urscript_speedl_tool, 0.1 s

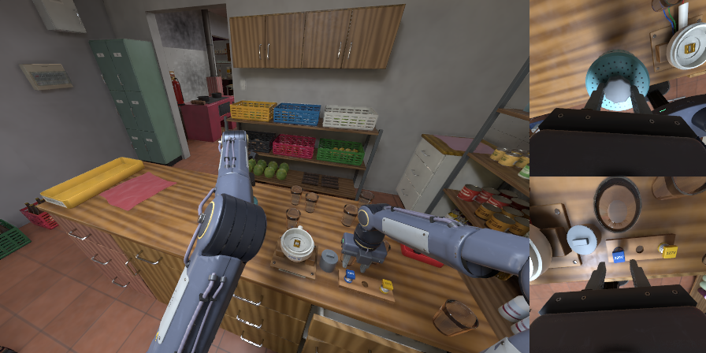R 293 562 332, 0 100 0, 95 0 -31, 44. L -88 425 508, 1 100 -1, 76 -1 -65, 46. Base. Camera 665, 0 54 84, 100 0 0

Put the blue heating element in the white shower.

speedl(in_tool([0.003, 0.006, 0.018, 0.00, 0.00, 0.00]), a=5) # right
rq_move(154) # right
speedl(in_tool([0.000, 0.000, 0.000, 0.00, 0.00, 0.00]), a=5) # left
rq_move(171) # left
set_base([0.000, 0.000, 0.00])
